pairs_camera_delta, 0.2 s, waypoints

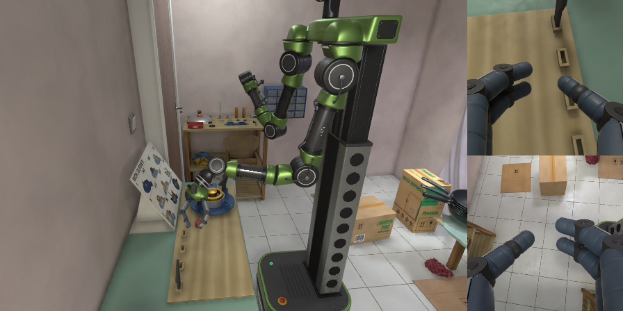R 195 -341 1768, 63 61 48, 29 39 -88, 22, tips 0 -20 145, 12 19 146, -12 19 147. L -146 253 1019, -4 95 -32, -99 0 11, 26, tips 0 22 145, 12 -21 147, -12 -22 147. Base. Camera 784, 0 -91 -40

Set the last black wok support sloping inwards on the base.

R: position x=+0 y=+0 z=+0 grip=+1 thumb thumb_x=+0 thumb_y=-1 thumb_z=+0 index index_x=+0 index_y=+1 index_z=+0 middle middle_x=+0 middle_y=+0 middle_z=+0 | L: position x=-17 y=+26 z=-58 rotation rx=-1.5 ry=-4.3 rz=-0.3 grip=+1 thumb thumb_x=+0 thumb_y=+0 thumb_z=+0 index index_x=+0 index_y=+0 index_z=+0 middle middle_x=+0 middle_y=+0 middle_z=+0 | base forward=+0 left=+0 turn_left=+0.0
